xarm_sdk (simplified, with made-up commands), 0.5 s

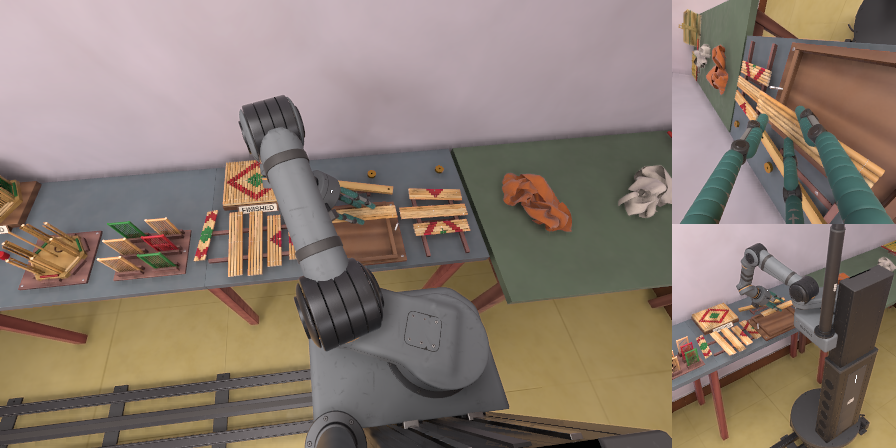R 472 32 93, 0 -73 -68, -87 34 -36, 50. Base. Head -6 61. Camera 5 162 872, 48 -5 -87, -11 -99 0
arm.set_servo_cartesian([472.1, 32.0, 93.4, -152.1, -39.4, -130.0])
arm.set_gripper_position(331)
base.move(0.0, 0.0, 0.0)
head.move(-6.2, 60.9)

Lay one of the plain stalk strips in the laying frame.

arm.set_servo_cartesian([483.4, 58.0, 70.5, -152.2, -39.2, -129.8])
arm.set_gripper_position(297)
